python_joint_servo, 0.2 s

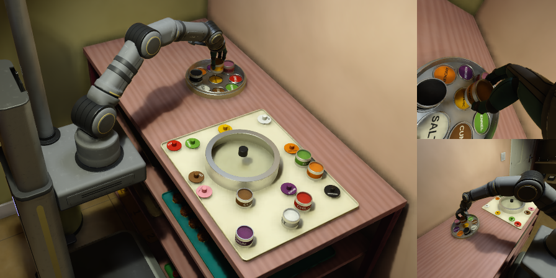R joints -21 45 -5 68 22 33 -30, 622 231 86, 0 0 -100, 83 56 -1, 44, tips 13 11 105, 18 68 105, 3 67 105. Torso joints 525. Base. Camera -244 -1098 1141, 40 62 -67, 86 -50 5
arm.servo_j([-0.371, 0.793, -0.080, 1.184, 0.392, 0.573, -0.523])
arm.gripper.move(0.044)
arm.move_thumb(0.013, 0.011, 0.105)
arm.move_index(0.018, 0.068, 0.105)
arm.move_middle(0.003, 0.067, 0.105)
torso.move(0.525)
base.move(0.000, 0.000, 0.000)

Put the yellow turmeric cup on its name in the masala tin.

arm.servo_j([-0.382, 0.802, -0.082, 1.173, 0.388, 0.569, -0.512])
arm.gripper.move(0.029)
arm.move_thumb(0.014, 0.027, 0.103)
arm.move_index(0.017, 0.056, 0.104)
arm.move_middle(0.003, 0.062, 0.104)
